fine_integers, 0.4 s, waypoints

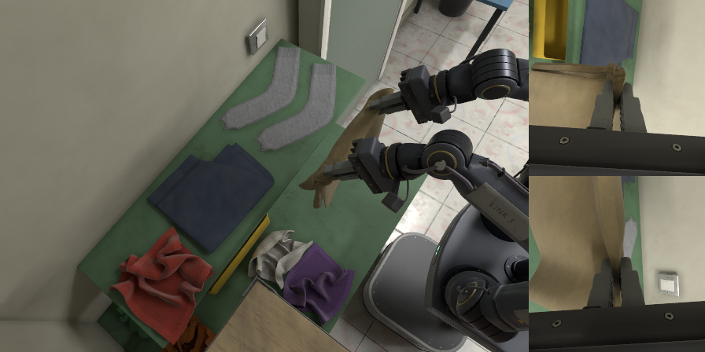R 514 18 1400, 72 33 -61, 64 0 76, 7. L 515 209 1400, 72 34 -61, 64 0 77, 7. Base. Camera 406 490 2070, 30 -27 -91, -81 -58 -10
51443,1771,139984,16383,19232,11342,726,51534,20948,139959,16333,19263,11393,661,0,0,0

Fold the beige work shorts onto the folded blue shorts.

51379,1583,140047,16364,19205,11368,530,51501,20845,140027,16299,19247,11471,427,1211,3764,-39
